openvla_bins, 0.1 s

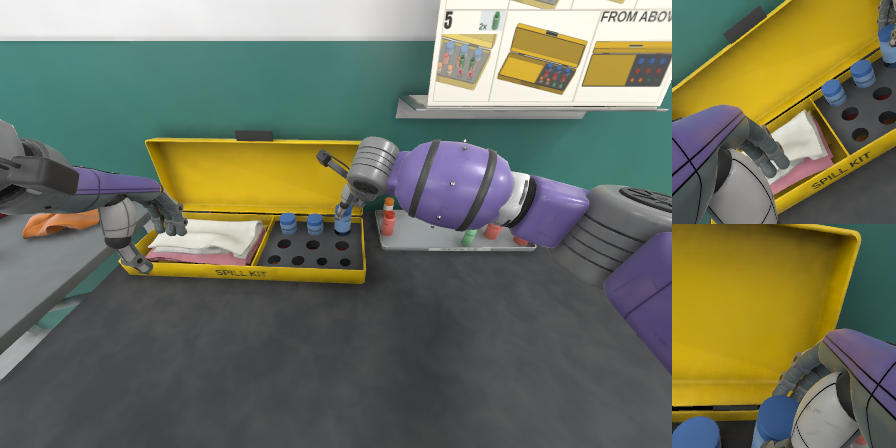R 20 -36 561, -36 61 70, 43 -56 71, 36, tips 16 21 124, 24 72 125, 7 72 126, -10 43 56. L -253 30 325, 0 79 62, -1 62 -79, 60, tips 15 -9 124, 21 -84 125, 4 -84 125, -13 -85 121. Base. Head 0 38. Camera 416, 0 -79 -62

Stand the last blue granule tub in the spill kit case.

128 130 129 128 128 128 57 128 128 128 128 128 128 128 128 128 128 128 128 128 128 128 128 128 128 159 128 128 128 128 128 128 128 128 128 128 128 128 128 128 128 128 128
